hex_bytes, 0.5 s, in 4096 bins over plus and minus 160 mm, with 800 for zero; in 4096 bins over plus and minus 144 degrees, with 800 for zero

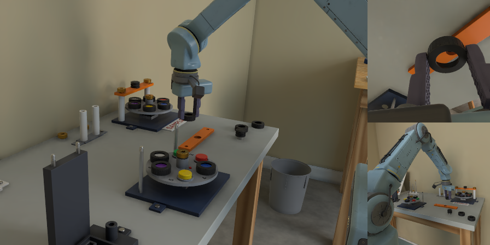R 14 300 954, 0 100 1, 84 0 55, 36. Base. Camera 367, 2 32 95, 100 -5 0

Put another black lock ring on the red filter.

2124FA7097FE80473BA0C800800800
